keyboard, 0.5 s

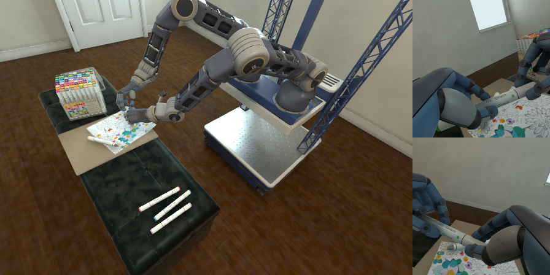R -285 592 669, 9 70 -71, -84 -34 -43, 9, tips 12 28 105, 14 49 106, 3 49 105, -8 34 49. L -256 591 609, -54 75 39, 82 36 45, 3, tips 14 -28 104, 15 -50 105, 5 -38 53, -9 -36 47. Camera 717, 7 74 67, 99 -10 0

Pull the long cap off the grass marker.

R> a6 w13 x9 thumb -1 0 0 ring 0 1 -1 L> x3 thumb -1 0 0 index 0 -1 1 middle 0 0 -1
